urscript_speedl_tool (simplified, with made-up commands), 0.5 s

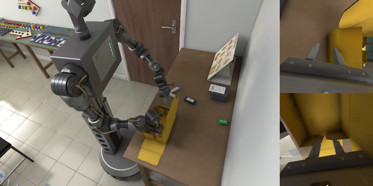R -31 1079 606, 2 100 -1, 93 -2 -38, 40. L 85 1083 873, 25 77 -59, -54 -39 -74, 45. Base. Camera 1944, -9 73 68, 99 13 0

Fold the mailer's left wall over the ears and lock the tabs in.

right: speedl(in_tool([0.000, 0.000, 0.000, 0.00, 0.00, 0.00]), a=5)
right: rq_move(157)
left: speedl(in_tool([-0.008, 0.110, 0.050, 0.15, -0.02, 0.00]), a=5)
left: rq_move(144)
set_base([0.000, 0.000, 0.000])
